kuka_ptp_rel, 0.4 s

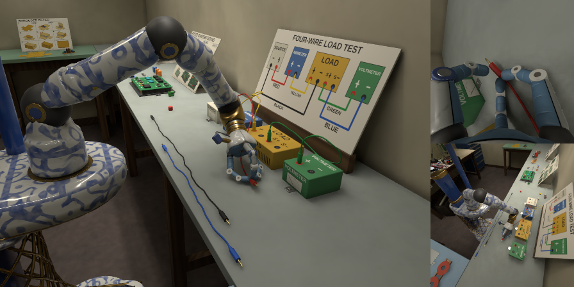R joints 26 57 35 95 -84 85 -32, 525 -206 11, -12 -80 -59, 7 59 -80, 18, tips 0 -33 134, 9 2 135, -9 1 136. Torso joints 513. Base. Camera 137 -855 474, 36 83 -43, 92 -40 0

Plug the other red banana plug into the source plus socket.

PTP_REL {A1 0.20, A2 -2.00, A3 0.47, A4 0.46, A5 1.15, A6 0.42, A7 -1.22}
GRIP(0.3)
SET_thumb({thumb_x 0.0, thumb_y 3.0, thumb_z -0.5})
